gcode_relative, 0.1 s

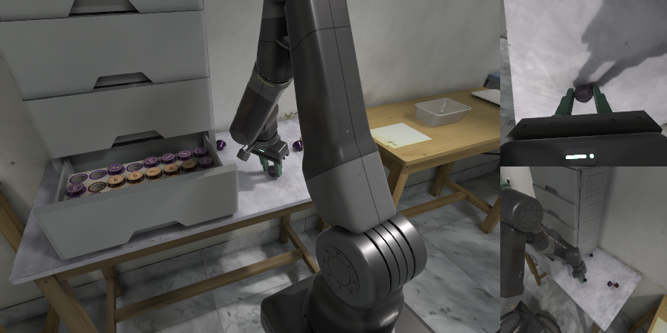R 500 -98 24, 12 -27 -95, 91 41 0, 36. Base. Camera -117 287 536, 74 -37 -57, -45 -89 -1

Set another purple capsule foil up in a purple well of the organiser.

G91 G1 X-0.1 Y2.0 Z11.6 A0.0 B0.2 C1.0 S34.9
